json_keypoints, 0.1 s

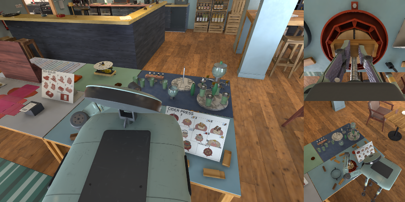R 556 55 153, -5 1 -100, -26 -97 0, 19. Base. Camera -259 -122 952, 78 6 -62, 5 -100 -4
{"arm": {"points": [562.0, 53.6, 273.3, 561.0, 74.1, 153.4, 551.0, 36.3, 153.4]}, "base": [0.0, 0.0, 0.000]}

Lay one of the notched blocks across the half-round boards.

{"arm": {"points": [557.3, 55.2, 263.3, 554.0, 66.8, 143.4, 548.6, 47.1, 143.4]}, "base": [-0.1, 0.0, 0.000]}
